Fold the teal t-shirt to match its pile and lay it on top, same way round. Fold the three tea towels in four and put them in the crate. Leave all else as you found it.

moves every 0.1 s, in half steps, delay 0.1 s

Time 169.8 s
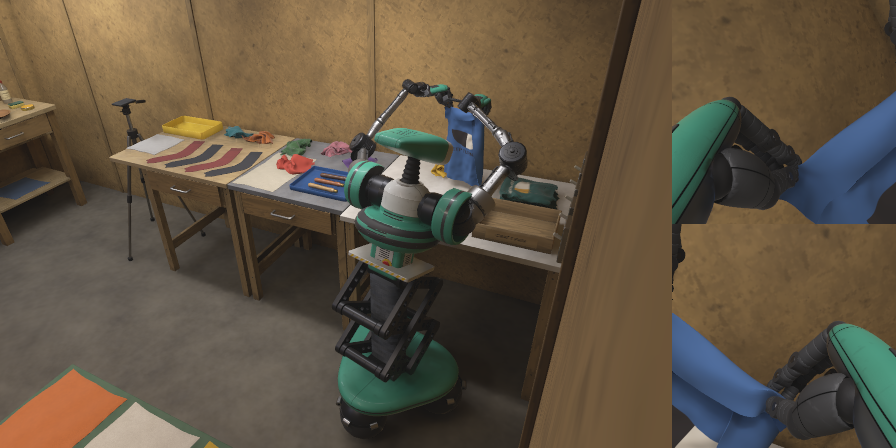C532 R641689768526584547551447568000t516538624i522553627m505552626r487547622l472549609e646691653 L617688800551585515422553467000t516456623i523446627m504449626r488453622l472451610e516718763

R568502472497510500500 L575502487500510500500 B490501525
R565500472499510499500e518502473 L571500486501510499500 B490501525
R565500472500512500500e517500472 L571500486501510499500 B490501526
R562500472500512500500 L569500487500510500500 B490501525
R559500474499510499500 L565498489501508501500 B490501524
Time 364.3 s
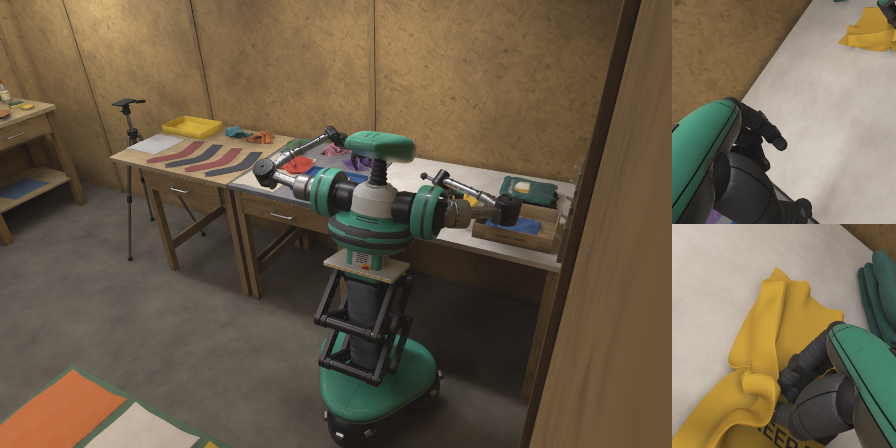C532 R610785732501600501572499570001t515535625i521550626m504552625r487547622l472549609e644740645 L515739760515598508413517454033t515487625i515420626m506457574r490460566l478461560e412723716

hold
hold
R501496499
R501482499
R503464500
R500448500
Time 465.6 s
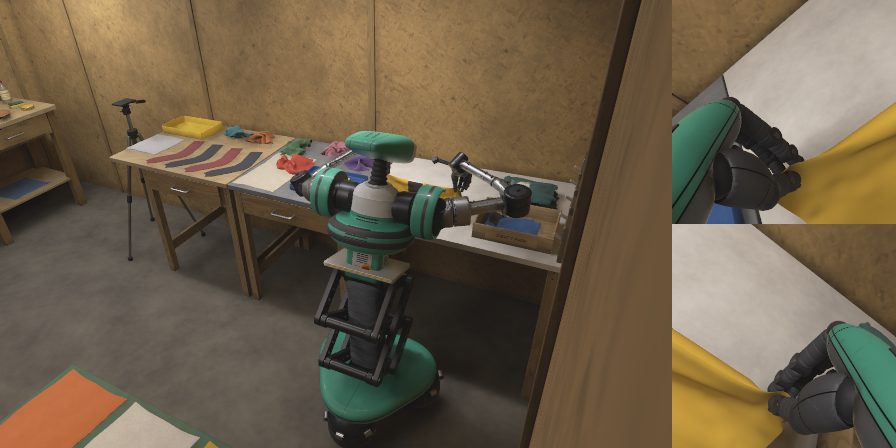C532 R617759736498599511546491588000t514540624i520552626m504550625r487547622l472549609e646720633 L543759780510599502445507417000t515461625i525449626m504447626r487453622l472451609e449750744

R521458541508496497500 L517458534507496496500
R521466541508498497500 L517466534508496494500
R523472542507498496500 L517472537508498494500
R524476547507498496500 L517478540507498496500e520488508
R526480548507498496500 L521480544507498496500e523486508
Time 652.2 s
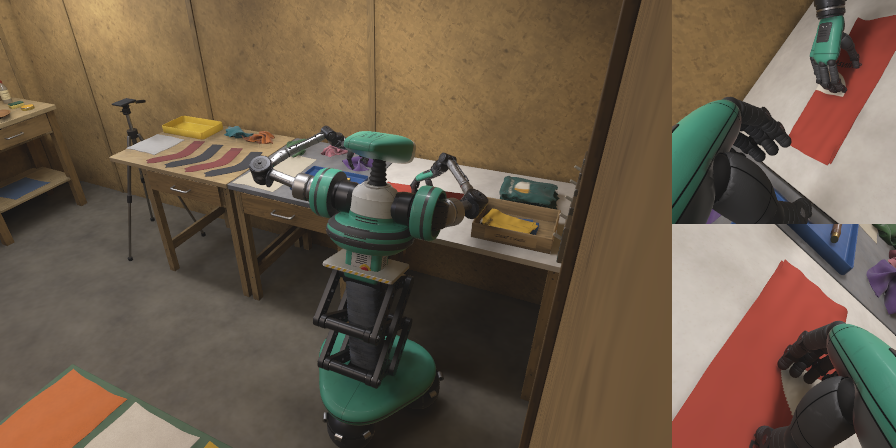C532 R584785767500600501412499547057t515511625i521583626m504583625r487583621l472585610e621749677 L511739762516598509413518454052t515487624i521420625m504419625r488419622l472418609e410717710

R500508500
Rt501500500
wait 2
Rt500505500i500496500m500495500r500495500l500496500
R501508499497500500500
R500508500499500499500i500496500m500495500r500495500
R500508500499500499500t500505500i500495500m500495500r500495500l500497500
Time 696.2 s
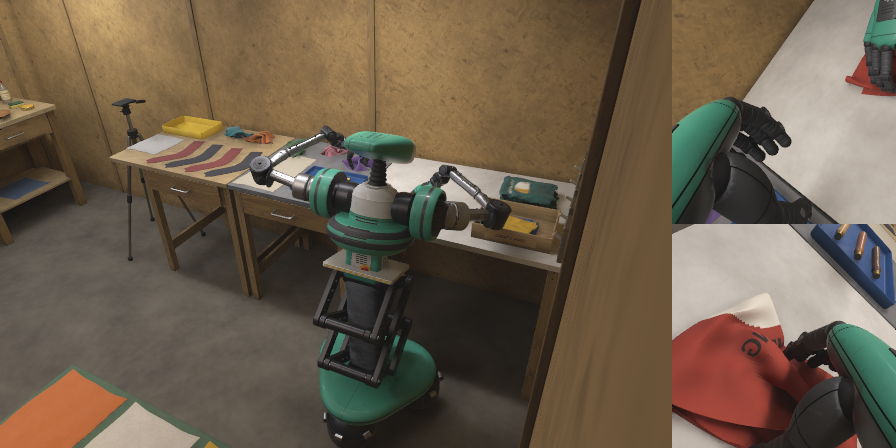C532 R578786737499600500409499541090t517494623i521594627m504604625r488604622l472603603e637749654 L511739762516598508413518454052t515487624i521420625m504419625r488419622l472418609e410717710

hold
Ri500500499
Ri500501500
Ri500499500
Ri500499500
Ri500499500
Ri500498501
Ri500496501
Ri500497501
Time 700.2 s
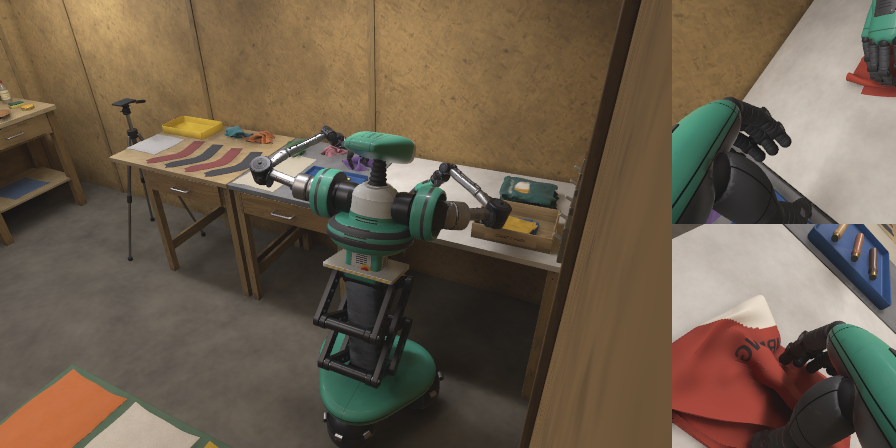C532 R579781737499600500409499541067t515508625i521589626m504592625r488594622l472596607e637747655 L511739763516598508413518454052t515487624i521420625m504419625r488419622l472418609e410717710

R503450531500498500500t500508499i500491499m500488500r500489500l500490503
R502460552499496499500t500510500i500489500m500488500r500489500l500489502
R500474568499494499500t500505500i500498500m500499500l500491501
R497486571500494497500t501516498i500492500m500496500r500493500l500492500e463480562
R496496569501494499500t500501500i500496500m500496500r500497500l500499500e461482560
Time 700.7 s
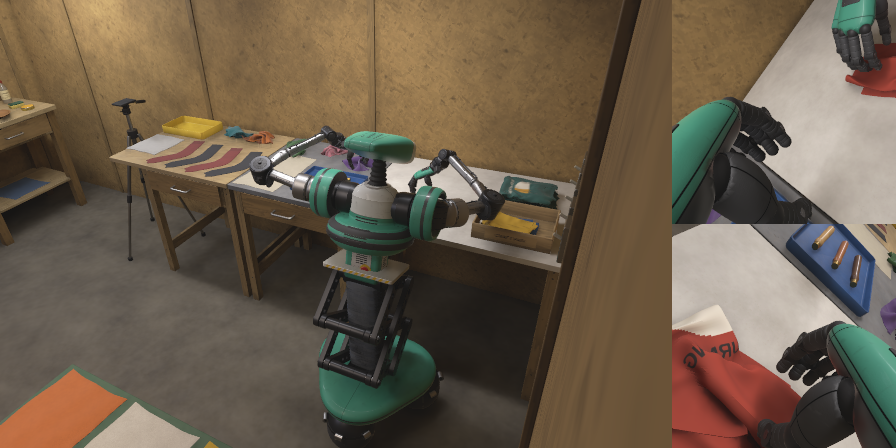C532 R579772750500600499408500538047t515518624i521579626m504581625r488580622l472582610e631742668 L511739763516598508413518454052t515487624i521420625m504419625r488419622l472418609e410717710

R492500565503492500500t500505500i500495500m500496500r500496500l500496500
R492506554t501514497i500490498m500492499
R492506540500496500500t500497500i500501500m500499500
R496504521i500502500
R499500507501498499500
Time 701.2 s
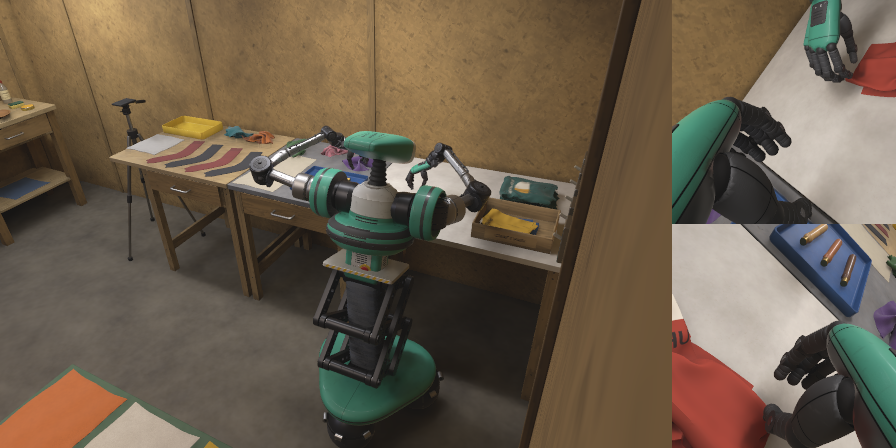C532 R577773762500600499406500534035t516523624i521573625m504574625r488576622l472578610e622740679 L511739763516598508413518454052t515487624i521420625m504419625r488419622l472418609e410717710

hold
hold
R501504501501506501500t500502500i500498500m500498500r500497500l500499500
R501508504501512501500t500505500i500495500m500496500r500495500l500497500
R503516506500518500500m500495500l500497500
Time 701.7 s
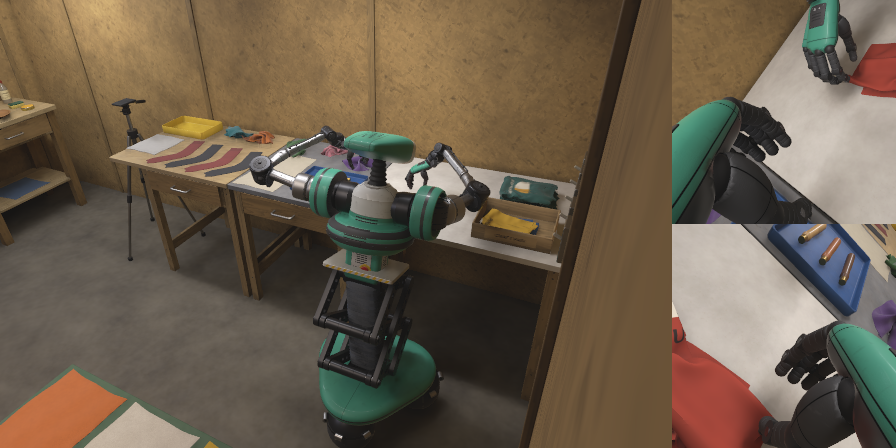C532 R578773763500600500407500537038t515520624i521573625m504574625r488573622l472577610e623741678 L511739763516598508413518454052t515487624i521420625m504419625r488419622l472418609e410717710

R503520506501522499500t500503500i500499500m500499500l500496500
R504526504500520500500t500512498i500495499m500497499
R504526504500518500500t500501500i500499500m500499500
R503530503500514500500t500508498i500495499m500497499
R501532501500512500500t500495501i500502501m500500501
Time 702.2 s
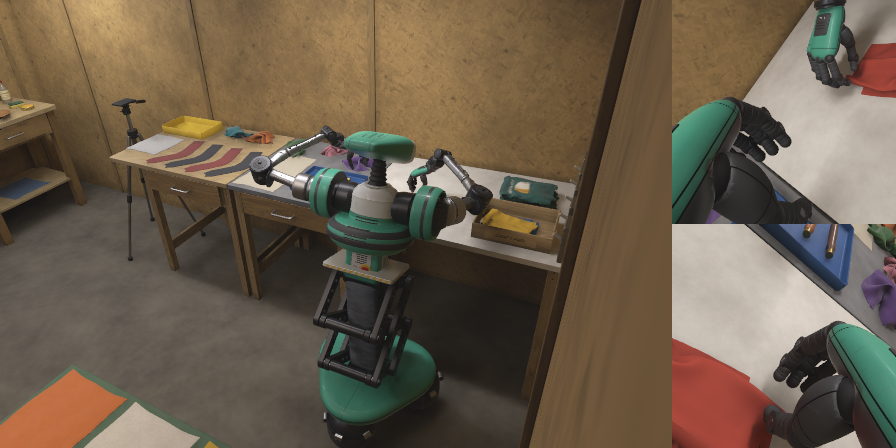C532 R578780764500600500414500552026t515528623i521568625m504570625r488571622l472573610e624744675 L511739762516598508413518454052t515487624i521420625m504419625r488419622l472418609e410717710

R503528500500508500500
R501520501
R500512500501502499500
hold
hold
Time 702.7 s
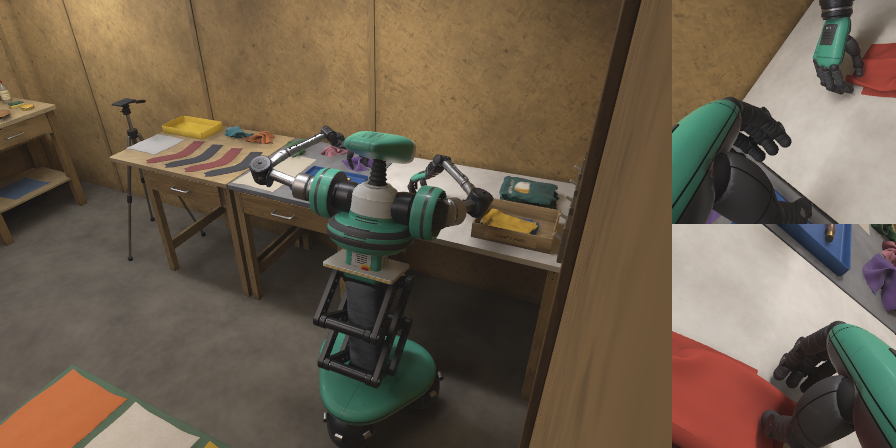C532 R579784764501600501417500555030t515524624i521570626m504570625r488571622l472573610e625746674 L511739763516598508413518454052t515487624i521420625m504419625r488419622l472418609e410717710

hold
R501498499t500504500i500494500m500495500r500494500l500495500
R503498497
Rt500504500i500493500m500495500r500494500l501495500
R503500497t500504500i500493500m500494500r500494500l501494500
Ri500494500m500495500r500494500l500494500
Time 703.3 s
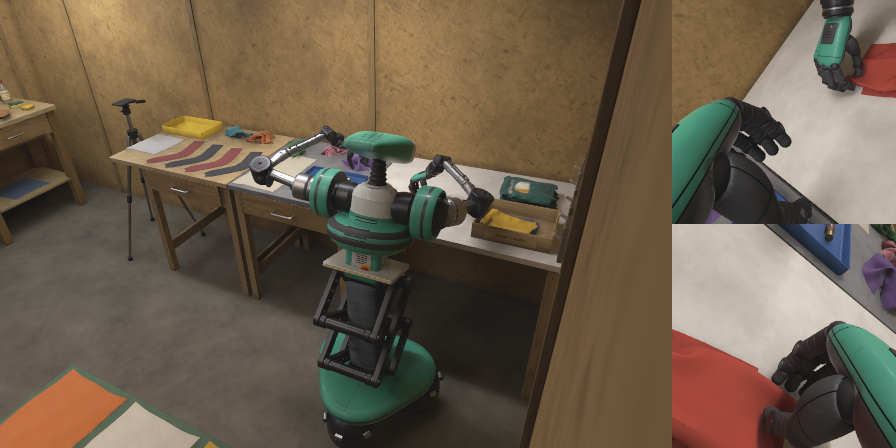C532 R579784764500600501417500555019t516529624i521562626m504564626r488564622l473567610e625746674 L511739762516598508413518454052t515487624i521420625m504419625r488419622l472418609e410717710

R503500497t499503500i500493499m500494499r500494500l500494500
Rt499504500i500493499m500494499r500494500l500494500
R501498496i500494500m500495500r500494500l500494500
Rt500504500i500495500m500496500r500494500l500494500
R503500497t500504500i500495500m500496500r500494499l500494499
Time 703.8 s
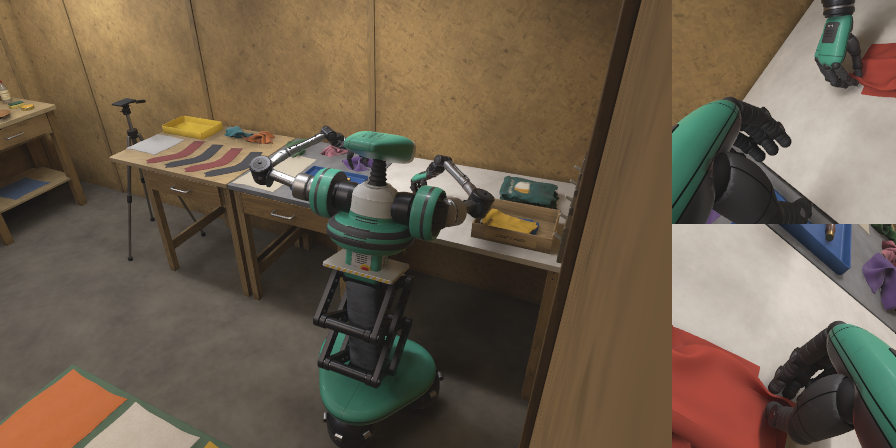C532 R580784763500600501417500555005t515534624i521553626m504556625r488554622l472557610e626746673 L511739762516598508413518454052t515487624i521420625m504419625r488419622l472418609e410717710

Rt500505500i500494499m500495500r500494499l500494499
Rt500505500r500494500l500494500
Rt500506500m500495500
Rt500507500m500494500
Rt501509497i500494498m500497498
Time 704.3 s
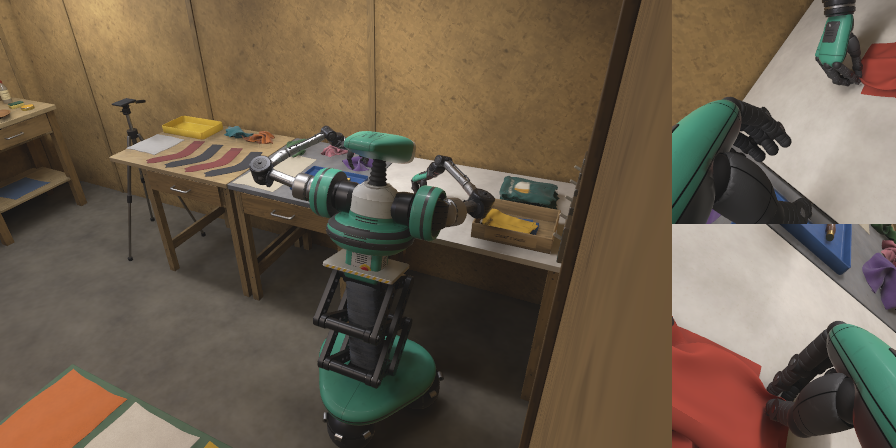C532 R580784763500600501417500555000t515536626i521551626m504551626r488547622l472550610e626746673 L511739762516598508413518454052t515487624i521420625m504419625r488419622l472418609e410717710

Rt502522492i499487495m500494497
Rt504533485i498481491m501491495
Rt504535483i496480490
Ri496481491m501492496
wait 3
R500488500499502501500e504490499 L510504501500508503500t500496500i500503500m500502500r500503500l500502500
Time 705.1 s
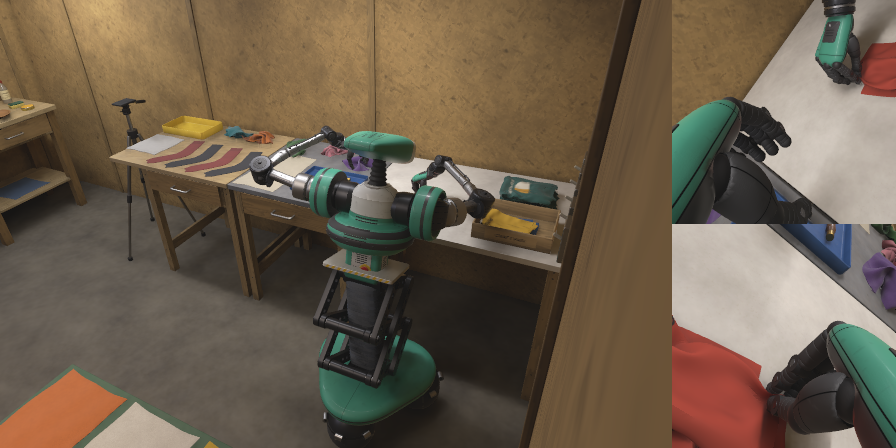C532 R580784763500600501417500555000t515539625i522550626m504548625r488547622l472549610e626746673 L511739762516598508413518454052t515487624i521420625m504419625r488419622l472418609e410717710

R500476497 L521510501499516504500t500494500i500505500m500508500r500505500l500507500
R504462496499506501500 L534520506496522504500m500506500r500505500l500504500
R506454491499508501500 L542526508497526506500t500496500i500505500r500505500l500504500
R506450489500510500500 L551528506497530506500t500496500i500505500m500504500r500505500l500504500
R506454483500510500500 L554528503499530507500
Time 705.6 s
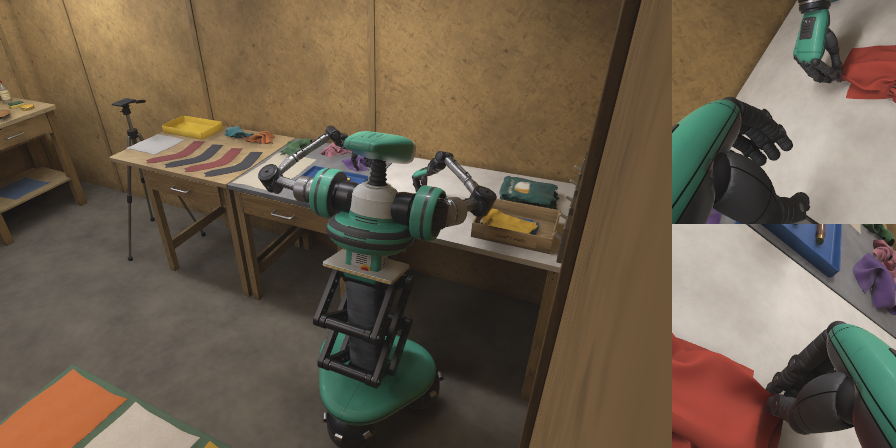C532 R580776762500600500419500559000t515539625i522550626m504548625r488547622l472549610e628742672 L518743764513599504406514469040t515481624i521426625m504426625r488425622l472423610e422740728

R507458479500512500500 L555530501500528506500i500501500m500501500
R507458473500516503500 L558532501500528506500t500489498i500506499m500502500
R508460469500518503500 L558532501500528506500t500499500i500501500m500500501
R508462463501518501500 L559532500500526506500t500492499i500505500m500503500
R508466460501518501500e527482459 L559532500501526504500t499505501i500498501m500500501
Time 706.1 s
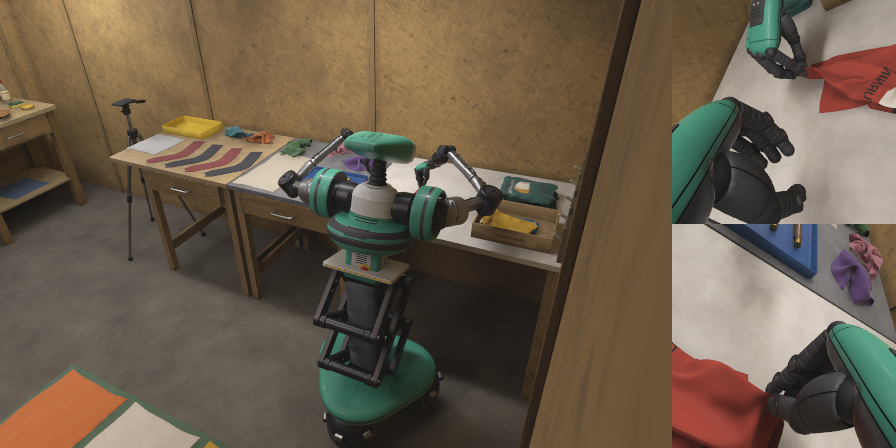C532 R582766756499600501428499569000t515539625i522550626m504548625r488547622l472549610e634739665 L533751764508600500401508493028t515474624i521431625m504429625r488428622l472426610e440749738

R507468459501520501500 L559532497500526503500m500499500
R508470460501520501500 L558532493500526503500i500497500m500499500
R507476459501520504500 L557534491501526504500
R507478459501520504500 L558532490503526503500
R507480459501520501500 L557530489501526501500
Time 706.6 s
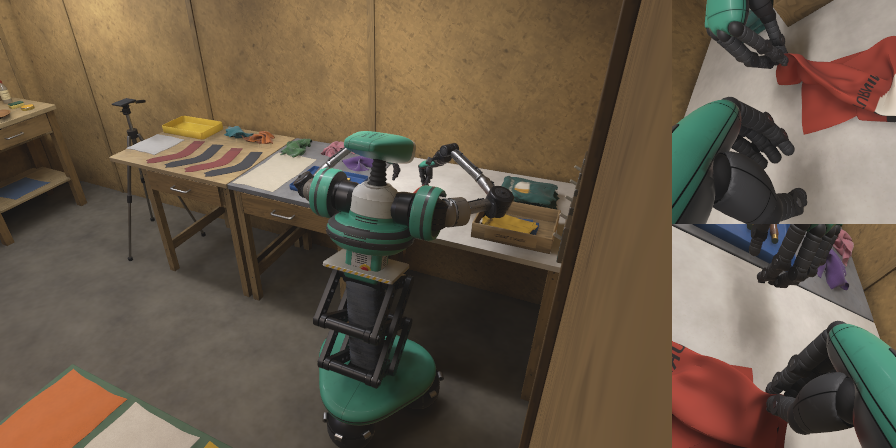C532 R584759746497600503441495581000t515539625i522550626m504548625r488547622l472549610e640736654 L547760763504600499401504517033t515477624i521429625m504429625r488428622l472426610e456753743

R506480458501522501500 L557530486500526503500
R504482456501522501500 L558530484501526504500
R503484455503522503500 L559528483503524503500
R503486458504520501500 L555528481503524503500
R503490463503518500500 L544522484501520501500
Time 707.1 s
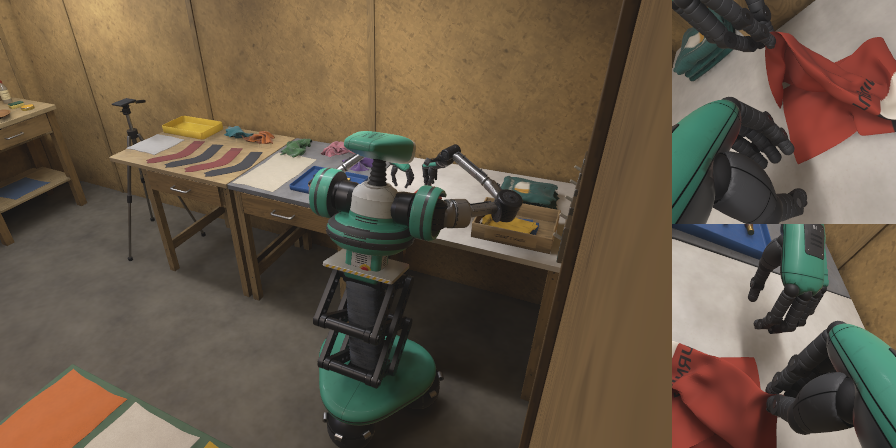C532 R586754735496600507458492590000t516539625i522550626m504548625r488547622l472549610e644734642 L562768760501600499408501539033t515477624i521429625m504429625r488428622l472427610e472755745

R501494473501514501500 L532516487501514501500
R500496486 L517508494500508500500
hold
L500500500
hold
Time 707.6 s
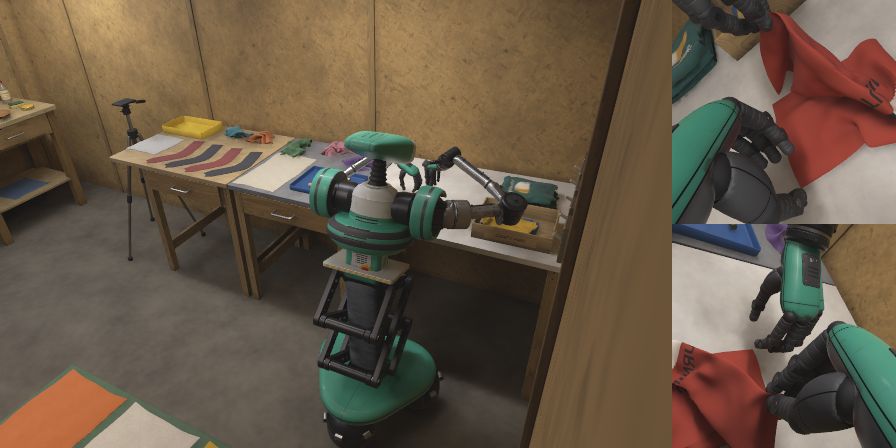C532 R586753730496600508465491593000t516539625i522550626m504548625r488547622l472549610e645733638 L568771758500600500412500547033t515477624i521429625m504429625r488428622l472427610e477755745

hold
hold
hold
hold
hold
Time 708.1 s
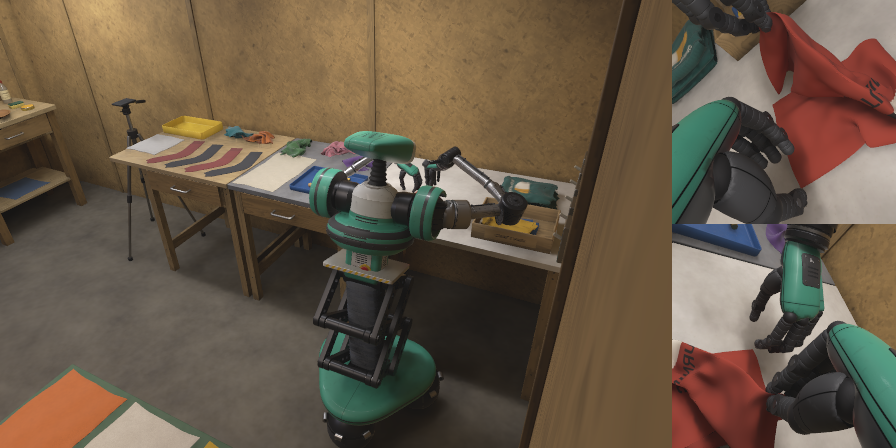C532 R586753730496600508465491593000t516539625i522550626m504548625r488547622l472549610e645733638 L568771757500600500412500547033t515477624i521429625m504429625r488428622l472427610e477755745

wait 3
L504506496501498499500
L510516493500498497500
L513530490499498496500
L514538489497500494500
L513542490
L510542493499500496500e491518494
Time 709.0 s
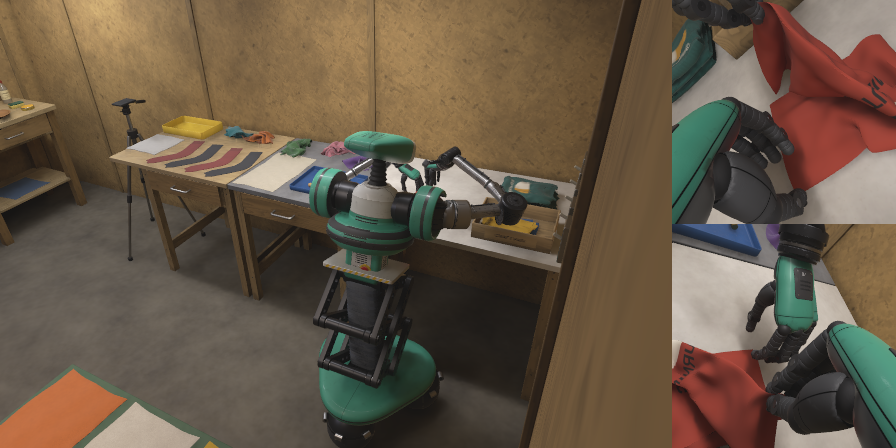C532 R586753730496600508465491593000t516539625i522550626m504548625r488547622l472549610e645733638 L571777756503600499411503546033t515477624i521429625m504429625r488428622l472426610e476760743

Re501494499 L506536494e490514496
L503528497
L501514499
hold
hold
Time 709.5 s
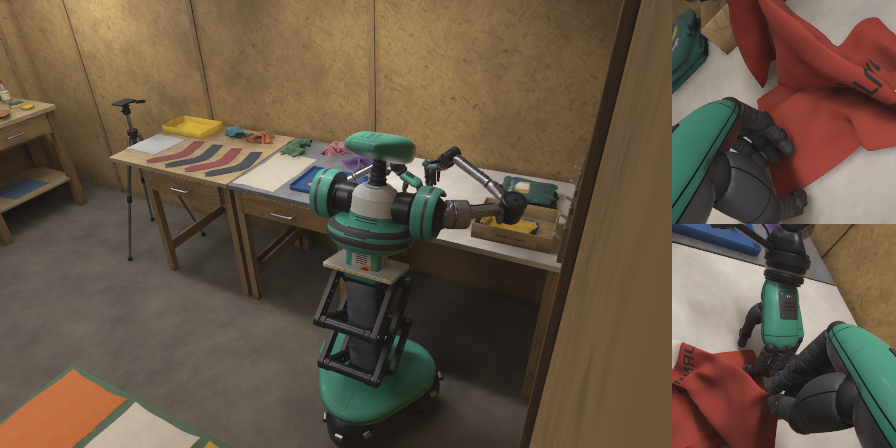C532 R586753730496600508465491593000t516539625i522550626m504548625r488547622l472549610e645732638 L572785755504600498411505546033t515477624i521429625m504429625r488428622l472427610e475762742

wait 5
L500500500
L500504500
L500506500
L500506500
L500508500
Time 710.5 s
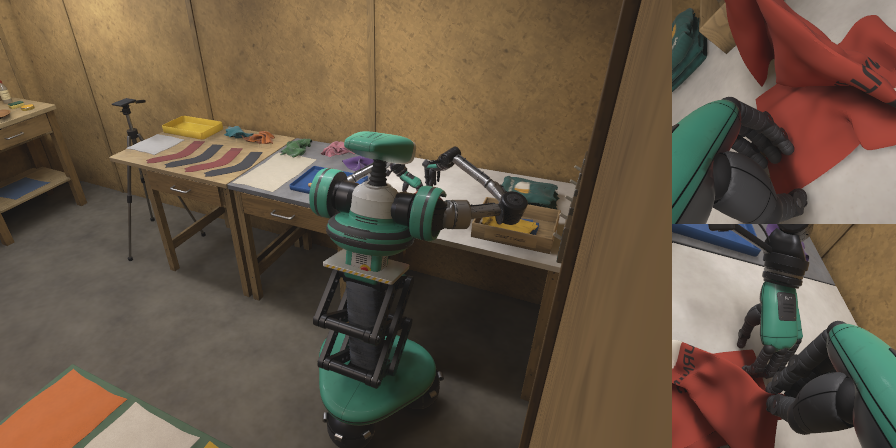C532 R586753730496600508465491593000t516539625i522550626m504548625r488547622l472549610e645732638 L572785755504600498411505546033t515478624i521429625m504429625r488428622l472427610e475762742

L499508499499500499500
hold
Lt501500500
R500500500
L500506500
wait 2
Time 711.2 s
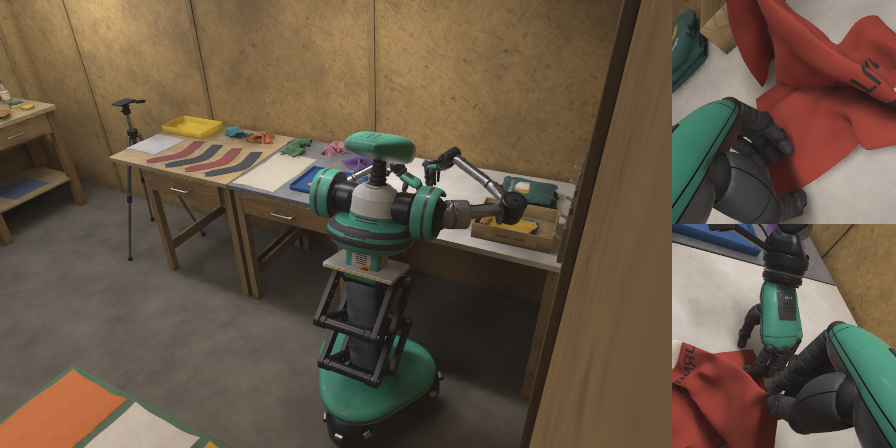C532 R586753730496600508465491593000t516539625i522550626m504548625r488547622l472549610e645732638 L572785755505600498411505546033t515478624i521429625m504429625r488428622l472427610e475762742

hold
L500506500501500501500t501499501
hold
L501506499501500504500
L501508499501500504500
L501508499501500504500t501500500m501500500
L499506499
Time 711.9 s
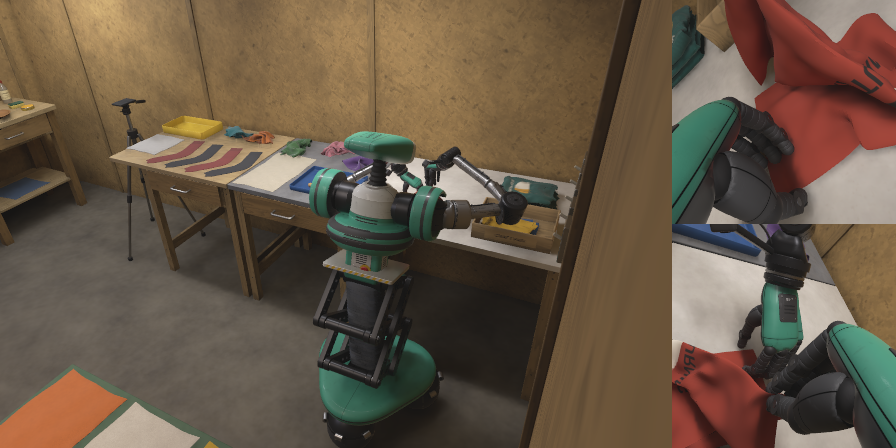C532 R586753730496600508465491593000t516539625i522550626m504548625r488547622l472549610e645732638 L572785755502600500411502546033t515477625i521429625m504429625r488428622l472427610e476761743

hold
Lm500499501
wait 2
Lt500494499i500504500m500504500r500506500l501505500
L500506500499500499500
Li500504500m500504500r500506500l500505500
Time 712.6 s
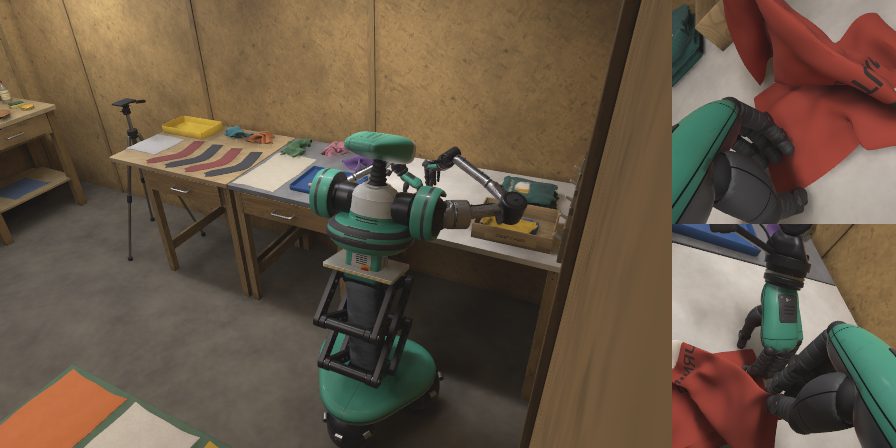C532 R586753730496600508465491593000t516539625i522550626m504548625r488547622l472549610e645732638 L573785755503600500411503546026t515473624i521432625m504432625r488433622l473430610e476762742

L499506501499500499500t500496500i500504500m500504500r500506500l500505500
L496506501499500499500i500504500r500506500l500505500
L497506500499500499500i500504500m500504500r500506500l500506500
L499508501499500499500t500497500i500505500m500504500r500506500l500506500
L500508500499500499500t500497500i500505500r500506500l500506500
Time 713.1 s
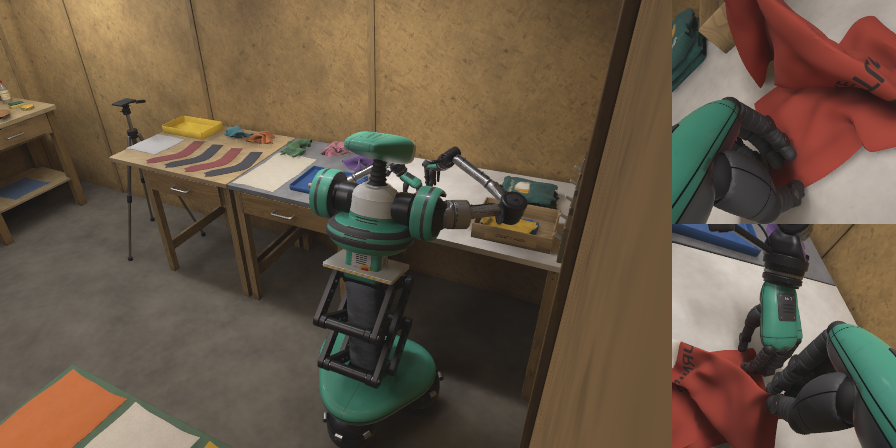C532 R586753730496600508465491593000t516539625i522550626m504548625r488547622l472549610e645732638 L572785755505600499411505546018t515470624i521437625m504437625r488441622l472438610e475762742

L500508500499500499500t500496500i500505500m500504500r500506500l500506500
L500508500497500497500t499496500i500505500m500504501r500506499l500506500
Lt500495500i500505500r500506499l500506500
L500508500497500497500t499494500i500505500m500505500r500505500l500506500
Lt500493500i500506500m500506500r500504500l500506499
